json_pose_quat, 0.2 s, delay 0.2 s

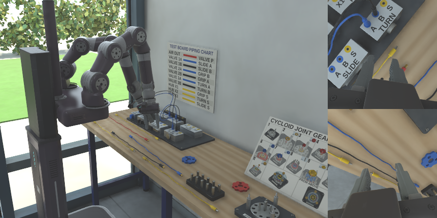R 371 -206 879, -2 -22 -98, 76 -64 13, 50. L 468 -70 860, 36 -35 -87, -87 -47 -17, 32. Base. Camera -546 -1552 1517, 56 76 -31, 81 -59 1
{"right": {"position": [0.371, -0.206, 0.879], "rotation": [0.096, 0.904, 0.414, -0.055], "gripper": 0.050}, "left": {"position": [0.468, -0.070, 0.860], "rotation": [0.055, 0.818, -0.513, 0.254], "gripper": 0.032}, "base": [0.000, 0.000, 0.000]}

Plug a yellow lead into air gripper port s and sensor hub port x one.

{"right": {"position": [0.320, -0.176, 0.854], "rotation": [0.180, 0.805, 0.528, -0.202]}, "left": {"position": [0.432, 0.015, 0.854], "rotation": [-0.018, 0.778, -0.612, 0.145], "gripper": 0.041}}
